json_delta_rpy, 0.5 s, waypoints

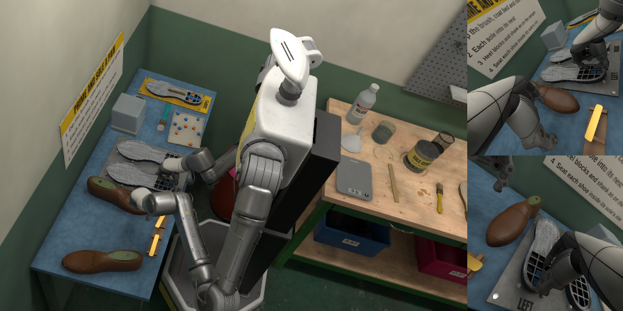R 350 -18 36, 0 0 -100, 99 -13 0, 3, tips 17 36 122, 18 65 124, 7 46 79, -11 43 71. L 393 174 103, -1 0 -100, -77 64 1, 45, tips 12 -9 132, 16 -93 134, 7 -47 80, -11 -43 71. Base. Camera 231 931 1439, -6 -64 -76, -95 -18 24

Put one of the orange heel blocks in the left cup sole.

{"right": {"position": {"x": -36.3, "y": -193.4, "z": 2.4}, "rotation": {"roll": 0.0, "pitch": 0.0, "yaw": -20.0}, "thumb": {"thumb_x": 0.5, "thumb_y": -0.2, "thumb_z": 0.0}, "index": {"index_x": -0.3, "index_y": -0.5, "index_z": -0.1}, "middle": {"middle_x": -0.1, "middle_y": 1.0, "middle_z": 1.2}, "ring": {"ring_x": 0.0, "ring_y": 0.1, "ring_z": 0.4}}, "left": {"position": {"x": -0.3, "y": -0.6, "z": 0.2}, "thumb": {"thumb_x": 0.0, "thumb_y": 0.5, "thumb_z": 0.4}, "index": {"index_x": -0.1, "index_y": -0.1, "index_z": 0.0}, "middle": {"middle_x": 0.0, "middle_y": 0.0, "middle_z": 0.1}, "ring": {"ring_x": 0.0, "ring_y": 0.0, "ring_z": 0.1}}}
